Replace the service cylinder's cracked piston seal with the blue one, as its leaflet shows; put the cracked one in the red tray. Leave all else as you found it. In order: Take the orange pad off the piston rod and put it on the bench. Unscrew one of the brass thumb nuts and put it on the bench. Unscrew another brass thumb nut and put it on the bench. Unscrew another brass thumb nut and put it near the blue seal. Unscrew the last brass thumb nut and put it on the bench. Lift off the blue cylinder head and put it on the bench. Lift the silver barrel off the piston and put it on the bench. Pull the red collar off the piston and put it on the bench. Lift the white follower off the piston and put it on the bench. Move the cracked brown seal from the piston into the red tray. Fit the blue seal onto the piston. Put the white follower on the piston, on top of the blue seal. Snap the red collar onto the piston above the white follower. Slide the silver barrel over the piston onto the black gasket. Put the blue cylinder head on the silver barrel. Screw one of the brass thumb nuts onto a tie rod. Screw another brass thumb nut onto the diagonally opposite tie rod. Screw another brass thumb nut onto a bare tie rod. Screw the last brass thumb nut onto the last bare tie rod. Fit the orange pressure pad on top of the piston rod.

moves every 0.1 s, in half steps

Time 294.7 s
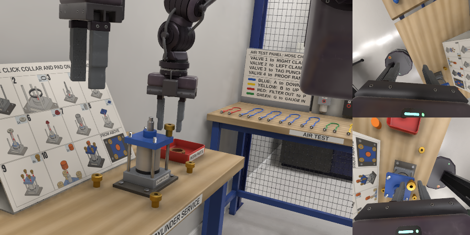C512 R497552468500600500599500484034e549441504 L467515378500600500447500585062e488437308

R504498502500410500500
R504500500500426500500
R502498500500456500500
hold
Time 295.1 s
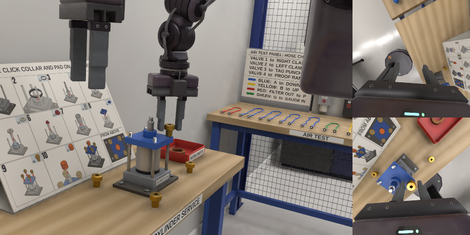C512 R497552469500600500593500538034e549440503 L467515378500600500447500585062e488437308

hold
R504500500500500500500
R504500500500500500466
hold
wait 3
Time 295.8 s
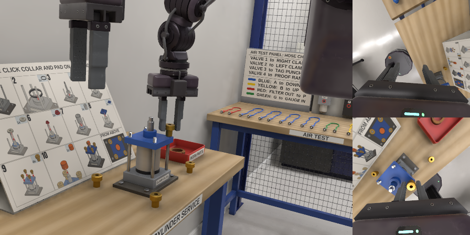C512 R497552468500600500593500538024e549440503 L467515378500600500447500585062e488437308

hold
R502498502500508500500
R502498502500544500500
R502498502500582500500
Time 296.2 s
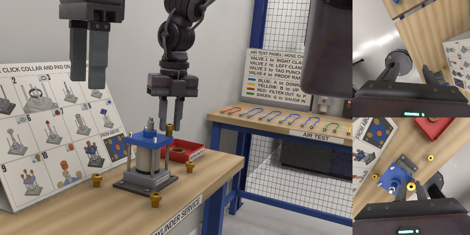C512 R497552468500600500597500524023e549441504 L467515378500600500447500585062e488437308

R502498502500600500500
R504498502500604500500
R504498502500604500500
R504498502500604500500
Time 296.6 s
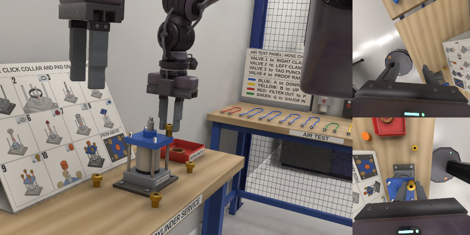C512 R497552468500600500591500458023e550447507 L467515378500600500447500585062e488437308

R504498500500602500500
R504498500500602500500e499520506
R504498500500604500500
R504498500500604500500
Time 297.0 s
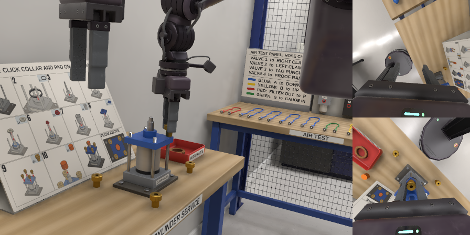C512 R497552469500600500524500403023e551452509 L467515378500600500447500585062e488437308

R504498500500602500500
R504498500500602500500e500510502
R504498500500604500500e496494496
R504498500500604500500
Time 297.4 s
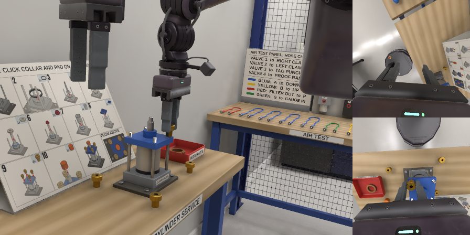C512 R497552469500600500447500415023e552454510 L467515378500600500447500585062e488437308

R504498500500602500500e496504498
R504498500500602500500e496494496
R504498500500604500500
R504498500500604500500e496502498
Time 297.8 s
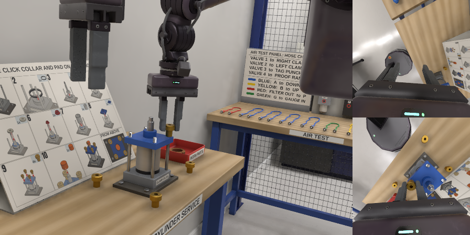C512 R497552469500600500403500478023e552455511 L467515378500600500447500585062e488437308

R504498500500604500500e494500495
R504498500500602500500e496504498
R504498500500602500500e496496496
R502498500500604500500
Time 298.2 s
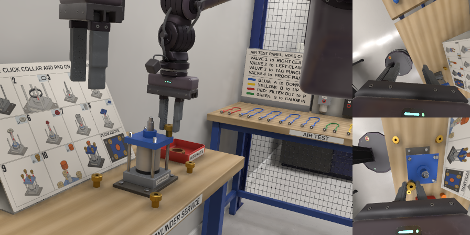C512 R497552469500600500416500554023e552455510 L467515378500600500447500585062e488437308

R502498500500604500500e496502498
R502498500500600500500e494498495
R502500500500590500500
R502500500500576500500e500510502
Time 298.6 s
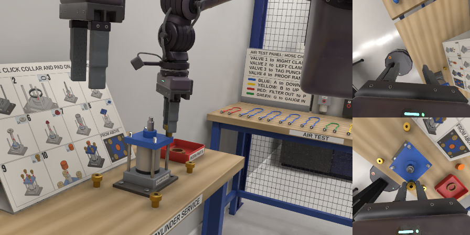C512 R497552469500600500467500595023e552456511 L467515378500600500447500585062e488437308

R502498500500544500500
R502498500500514500500
hold
hold
R502498500500500500510
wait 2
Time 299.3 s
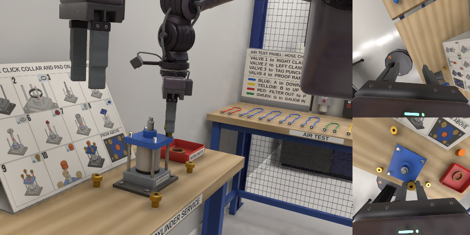C512 R497552469500600500495500600023e552456511 L467515378500600500447500585062e488437308

hold
hold
hold
R504500500500476500500
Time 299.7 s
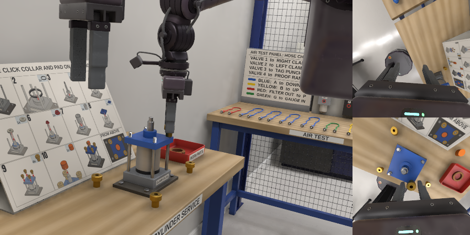C512 R497552469500600500495500600033e552456511 L467515378500600500447500585062e488437308

R504500500500434500500
R504498500500406500500
R504498502500398500500e495478491
R504500500500396500500
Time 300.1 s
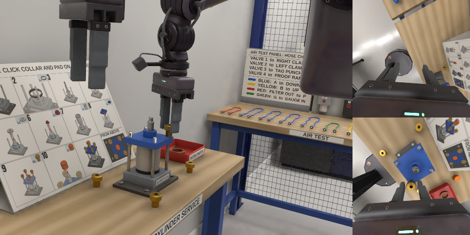C512 R497552469500600500437500578033e551453510 L467515378500600500447500585062e488437308

R502498500500396502500e495478490
R502498500500398500500
R502498500500398500500e495474488
R502498500500398500500
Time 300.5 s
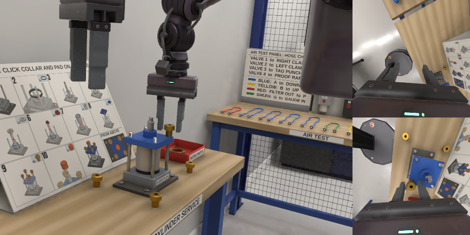C512 R497552469500600500400500510033e550448507 L467515378500600500447500585062e488437308

R504498500500396500500
R504498502500396500500e495476486
R502498500500398502500
R502498500500398500500e497492494
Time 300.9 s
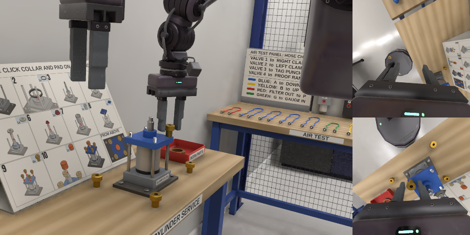C512 R497552469500600500423500436033e550442504 L467515378500600500447500585062e488437308

R504500500500396500500
R502500500500396500500e498502500
R502498500500398500500
R504498502500398500500e500504502
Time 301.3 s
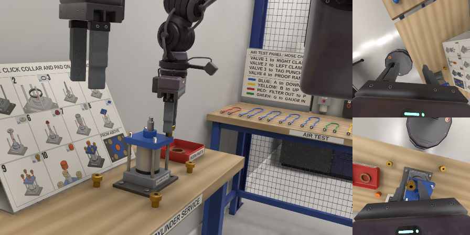C512 R497552469500600500492500400033e549442504 L467515378500600500447500585062e488437308

R504498500500396500500
R504500500500396500500e496500498
R502498500500398500500e498504502
R502498502500398500500e500504502
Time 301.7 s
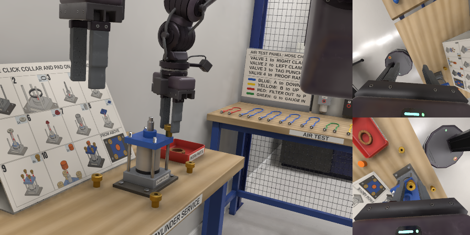C512 R497552468500600500565500424033e549442504 L467515378500600500447500585062e488437308

R502498502500396500500e500502500
R504498500500396500500e498502500
R504498500500396500500e498502500
R502500500500404500500
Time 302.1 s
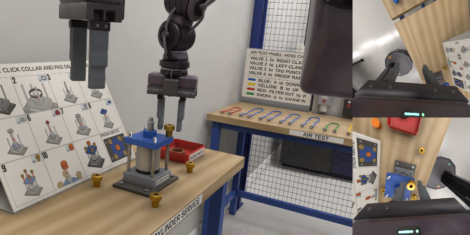C512 R497552469500600500600500494033e550442504 L467515378500600500447500585062e488437308

R502500500500416500500
R502498500500440500500
R504498500500474500500
R504498500500494500500
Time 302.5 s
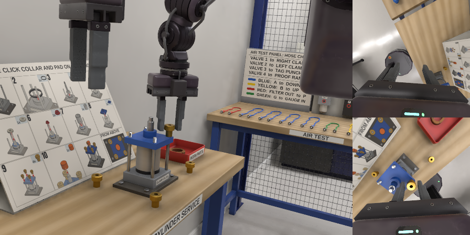C512 R497552469500600500593500538033e549439503 L467515378500600500447500585062e488437308

hold
hold
R502500502500502500467
hold
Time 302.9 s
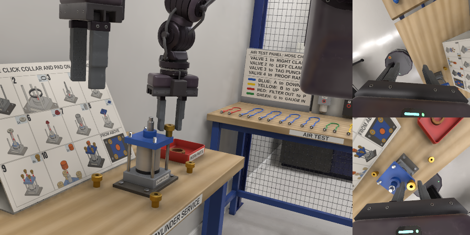C512 R497552469500600500593500538033e549439502 L467515378500600500447500585062e488437308

hold
hold
hold
hold
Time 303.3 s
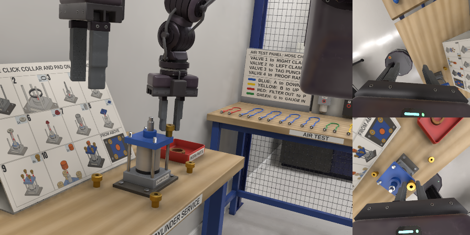C512 R497552469500600500593500537024e549439502 L467515378500600500447500585062e488437308

R504498500500522500500
R504498500500566500500
R504498500500594500500
R504498500500602500500
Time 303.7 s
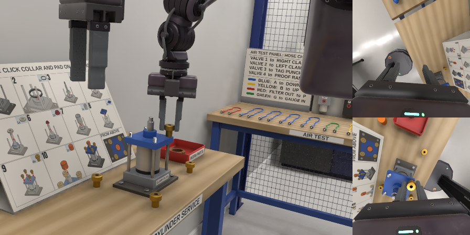C512 R497552469500600500599500486024e550443505 L467515378500600500447500585062e488437308

R502498500500604500500
R502498500500602500500e501522510
R502498500500602502500
R502498500500604502500
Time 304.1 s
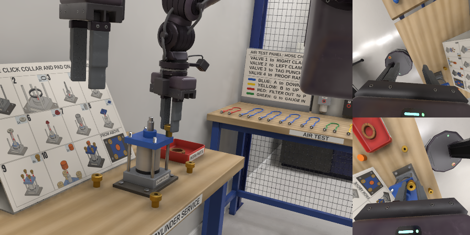C512 R497552469500600500560500420024e551448508 L467515378500600500447500585062e488437308

R502498500500604502500
R502498500500602502500e501518506
R502498500500604502500
R502498500500604500500
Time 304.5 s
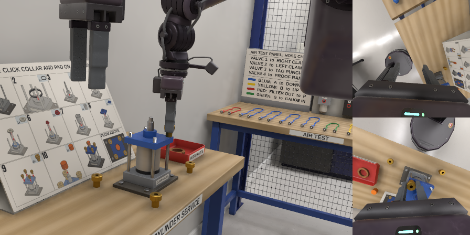C512 R497552469500600500484500401024e551453510 L467515378500600500447500585062e488437308

R502498500500602500500
R502498500500602500500e498504500
R502498502500604500500e498492498
R502498502500604500500
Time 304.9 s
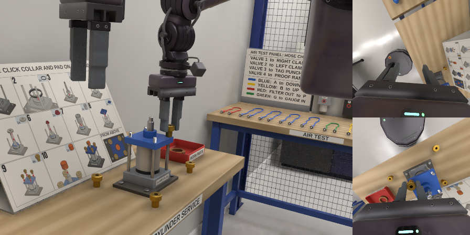C512 R497552468500600500419500442024e552455510 L467515378500600500447500585062e488437308

R502498502500604500500e498498498
R502498502500602500500
R502498502500602500500e496504498
R504498502500604500500e496494496
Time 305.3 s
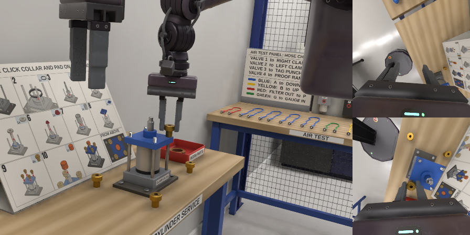C512 R497552468500600500401500517024e552456511 L467515378500600500447500585062e488437308

R504498502500604500500
R504498502500604500500e498498498
R504498502500602500500e496494496
R504500502500602500500
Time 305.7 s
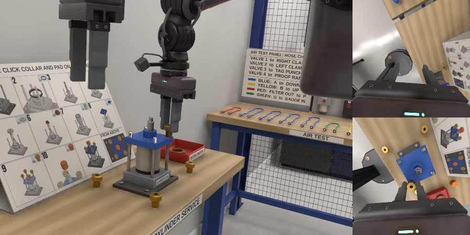C512 R497552468500600500443500582024e552455510 L467515378500600500447500585062e488437308

R504500502500596500500e496500498
R504500502500584500500
R504500500500560500500e496502498
R504498500500528500500
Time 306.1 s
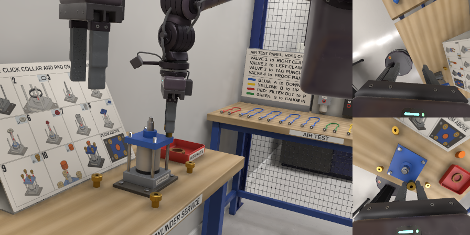C512 R497552469500600500494500600024e552456511 L467515378500600500447500585062e488437308

hold
hold
R504498500500500500514
hold
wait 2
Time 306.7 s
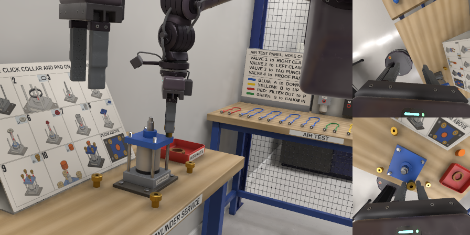C512 R497552469500600500495500600034e552456511 L467515378500600500447500585062e488437308

hold
hold
R502496502
R502480500
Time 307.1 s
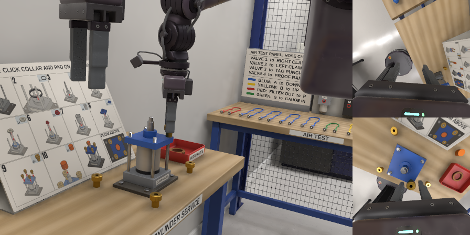C512 R497552469500600500495500600038e552455511 L467515378500600500447500585062e488437308

R504464502500494500500e505466494
R513462511500462500500e512450495
R520470520500430500500e522458502
R526494528500416500500
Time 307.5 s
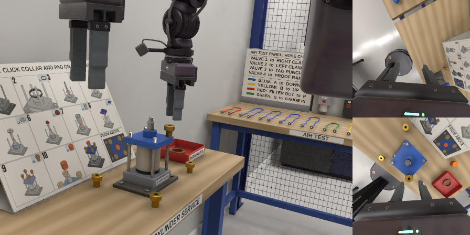C512 R500544472500600500459500591038e555447511 L467515378500600500447500585062e488437308

R529520537500412500500
R529534537500412500500
R529538535500412500500
R527538531500412500500
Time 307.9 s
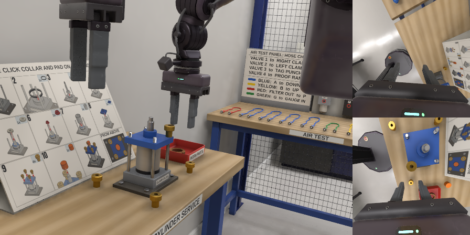C512 R506552480500600500411500546038e561447514 L467515378500600500447500585062e488437308

R526538528500412500500
R524540528500412500500e515524515
R524542526500412502500e517536518
R522546524500412502500e515540515
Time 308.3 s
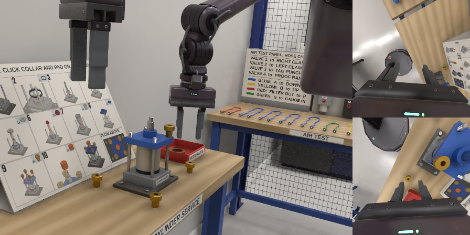C512 R510561485500600499402500480038e565452517 L467515378500600500447500585062e488437308

R518546520500414500500e507538511
R513542513500426500500e507542511
R507534509502440502500e507546509
R508526505502456500500e502532504
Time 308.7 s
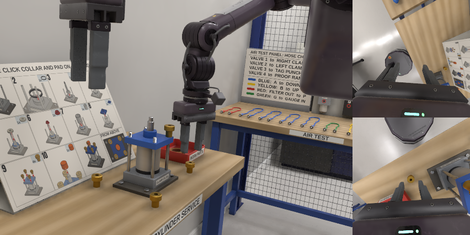C512 R513571488500600500425500433038e567461520 L467515378500600500447500585062e488437308

R504516502500472500500
R502506500500486502500
hold
R502498500500500500500
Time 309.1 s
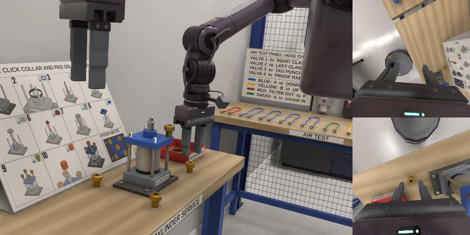C512 R513572488500600500432500427038e567463520 L467515378500600500447500585062e488437308

hold
R502504500
R502526498
R502546498
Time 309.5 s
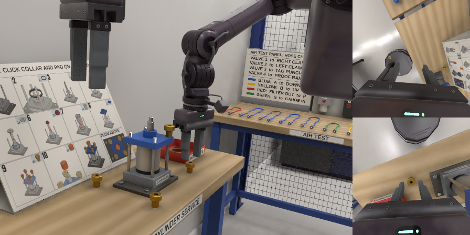C512 R513576488500600500432500427038e566464520 L467515378500600500447500585062e488437308

R502544500
R502530500
R502514500
R504504498e500510500
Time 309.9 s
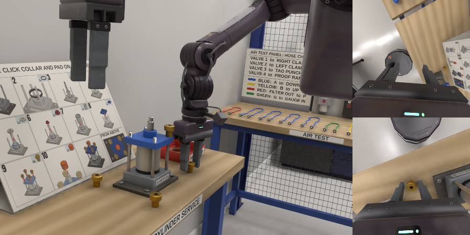C512 R513582488500600500432500427038e564468519 L467515378500600500447500585062e488437308

Re502508500
hold
R502498500500500500462
hold
hold
